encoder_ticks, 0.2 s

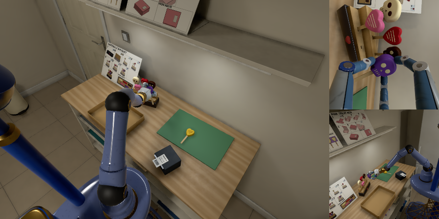R joints -35 39 2 101 17 -22 26, 638 393 191, 77 44 -47, 63 -37 68, 50, tips 0 -31 146, 29 17 146, -29 17 146. Torso joints 588. Base. Camera 12 -321 1026, 50 46 -74, 67 -74 -1
1650,2486,2067,3193,2239,1795,2342,50,0,-31,146,29,17,146,-29,17,146,588,0,0,2048

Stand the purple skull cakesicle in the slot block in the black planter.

1650,2519,2088,3188,2251,1694,2376,35,0,-21,143,16,9,142,-16,9,142,588,0,0,2048
